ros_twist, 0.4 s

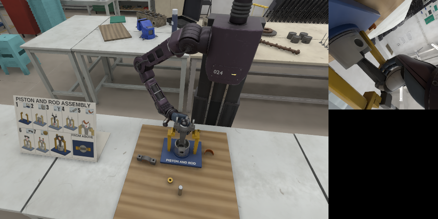R 258 -129 160, 95 23 21, -23 97 -4, 25, tips 13 21 105, 21 57 105, 6 59 105, -9 36 47, -18 35 43. Base. Camera 792 -52 789, -70 -22 -68, -30 95 0

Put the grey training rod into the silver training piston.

twist: {linear: {x: 0.022, y: 0.004, z: 0.000}, angular: {x: -0.05, y: 0.21, z: 0.00}}
gripper: {position: 0.010}
thumb: {thumb_x: 0.000, thumb_y: 0.000, thumb_z: 0.000}
index: {index_x: 0.000, index_y: 0.000, index_z: 0.000}
middle: {middle_x: 0.000, middle_y: 0.000, middle_z: 0.000}
ring: {ring_x: 0.000, ring_y: 0.000, ring_z: 0.000}
little: {little_x: 0.000, little_y: 0.000, little_z: 0.000}
cmd_vel: {linear: {x: 0.000, y: 0.000}, angular: {z: 0.000}}
